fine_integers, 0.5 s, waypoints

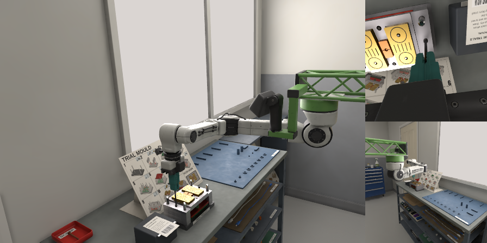R 763 440 170, 0 1 -100, 0 100 1, 4. Base. Camera 116 1240 717, 57 -78 -26, -81 -58 -6
76253,44018,16967,67,31412,154,420,0,0,0

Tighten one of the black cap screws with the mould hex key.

76272,43916,16809,17767,25891,143,0,1,-2,0
